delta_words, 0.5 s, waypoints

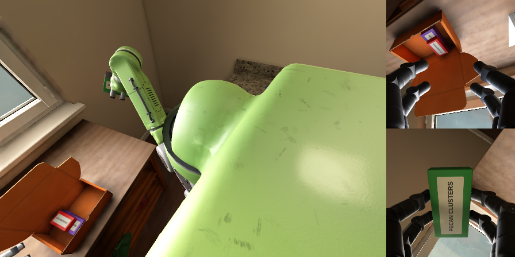R -329 399 547, -53 69 49, -7 54 -84, 49, tips 18 -32 146, 18 33 146, -18 33 146, -18 -32 146. L -495 522 -43, -37 86 35, -77 -8 -63, 64, tips 18 40 147, 18 -40 147, -18 -39 147, -18 39 147. Base. Head -68 51. Camera 805, 0 78 62, 100 0 0

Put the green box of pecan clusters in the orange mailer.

R down 55 close 15t500513497i500480495m500480495r500518495 L down 55 close 1t500501500i500500500m500500500r500499500 B500500500 E500500
